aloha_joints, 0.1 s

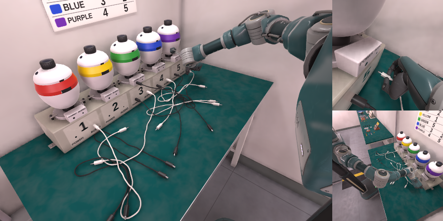R joints 72 68 -102 69 -142 70 -47, 515 -644 35, 23 -25 -94, -21 -96 20, 0, tips 19 35 107, 19 55 108, 7 45 62, -10 43 55, -22 42 51. Torso joints 701. Base. Camera 221 305 538, 34 -70 -62, -91 -41 -3
[1.253, 1.190, -1.782, 1.211, -2.483, 1.214, -0.828, 0.00, 0.019, 0.035, 0.107, 0.019, 0.055, 0.108, 0.007, 0.045, 0.062, -0.010, 0.043, 0.055, -0.022, 0.042, 0.051, 0.701, 0.000, 0.000, 0.000]

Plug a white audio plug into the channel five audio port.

[1.252, 1.186, -1.781, 1.201, -2.481, 1.210, -0.830, 0.00, 0.021, 0.047, 0.101, 0.021, 0.044, 0.100, 0.007, 0.045, 0.062, -0.010, 0.043, 0.056, -0.022, 0.042, 0.051, 0.701, 0.000, 0.000, 0.000]
